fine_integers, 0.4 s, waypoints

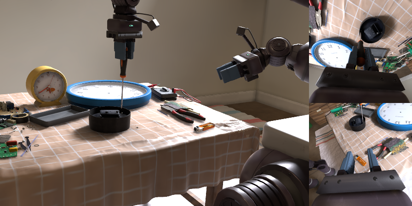R 573 -113 616, 41 81 -42, 89 -45 0, 36. L 725 146 662, 0 0 -100, -27 96 0, 19. Camera -236 610 812, 83 -50 -27, -50 -86 4
57254,-11328,61598,-19211,-11901,-12245,3633,72514,14614,66153,4336,-31074,-32,1947

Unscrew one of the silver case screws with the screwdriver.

57219,-11315,61534,-19213,-11898,-12236,3633,72422,14847,66169,-9152,-29990,90,20
